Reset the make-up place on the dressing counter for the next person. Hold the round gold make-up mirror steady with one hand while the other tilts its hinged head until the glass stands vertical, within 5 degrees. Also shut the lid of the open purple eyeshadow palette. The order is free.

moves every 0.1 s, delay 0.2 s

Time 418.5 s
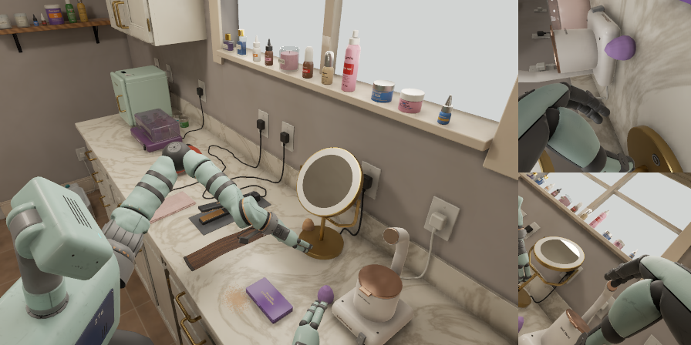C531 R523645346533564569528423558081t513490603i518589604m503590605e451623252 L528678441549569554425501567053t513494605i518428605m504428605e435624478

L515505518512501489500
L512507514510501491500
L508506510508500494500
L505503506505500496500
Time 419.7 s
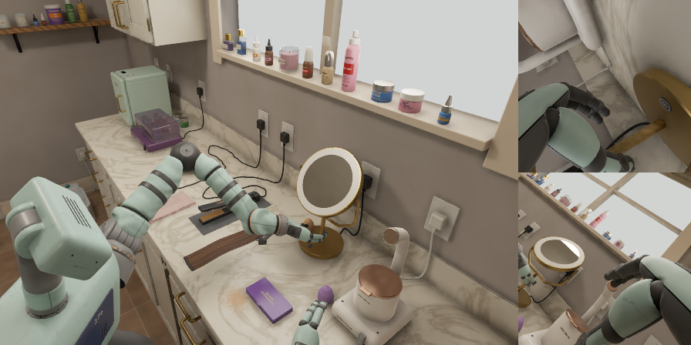C531 R522645346533564569528423558081t513490603i518589604m503590605e451623251 L543681458564537568427500569052t513493605i518428605m504429605e442622473

L512505514t500496500i500505500m500505500
L507503509t500496500i500505500m500505500
L502500504t500496500i500505500m500505500
Lt500496500i500505500m500505500
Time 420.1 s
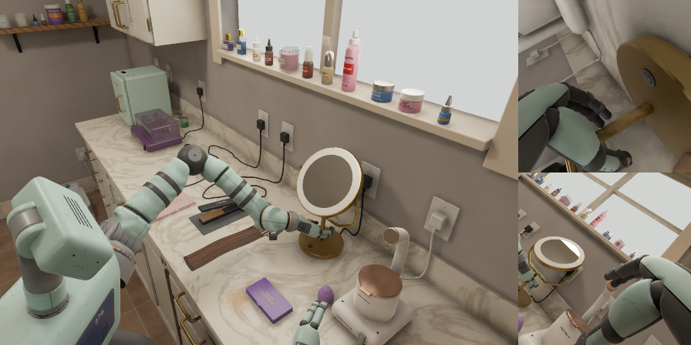C531 R523645346533564569528423558081t513490603i518589604m503590605e451623251 L550684466564537567427500569041t513488605i518434606m504435605e448622470

L499498499t500495500i500506500m500505500
L499498499t500495500i500506500m500505500
Lt500495500i500506500m500505500
Lt500495500i500506500m500505500
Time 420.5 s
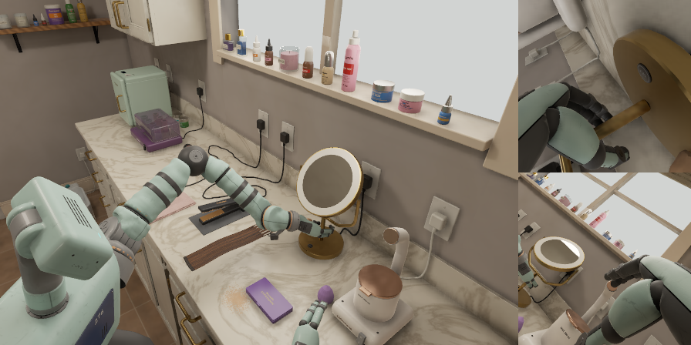C531 R523645346533564569528423558081t513490603i518589604m503590605e451623251 L551685467564537568427500569029t513483605i518440606m504441605e449623469

Lt500494500i500506500m500505500
Lt500494500i500506500m500505500
Lt500495500i500506500m500505500
Lt500494500i500506500m500505500
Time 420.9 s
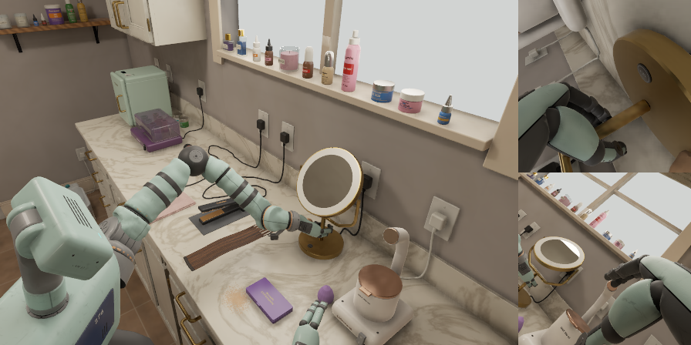C531 R523645346533564569528423558081t513490603i518589604m503590605e451623251 L551685467564537567427500569017t513477605i518448606m504447605e449623469

Lt500494500i500506500m500505500
Lt500494500i500506500m500506500
Lt500494499i500502499m500506499
Lt500494500m500504500
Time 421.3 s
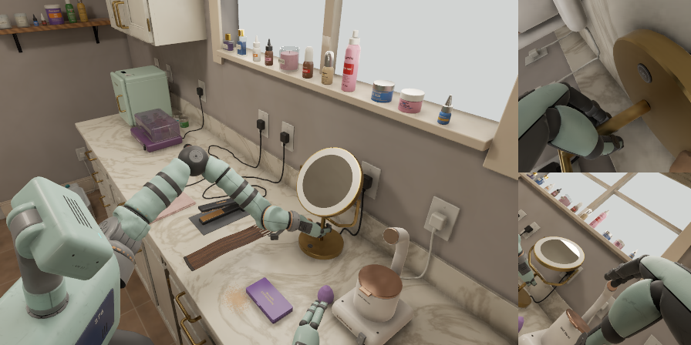C531 R523645346533564569528423558081t513490603i518589604m503590605e451623251 L551685466564537567427500569004t513470605i518453606m504453606e449623469

Lt501487495i499512496m500503498
Lt504472485i498522490m500507495
Lt507461471i497532480m501512491
Li496533479
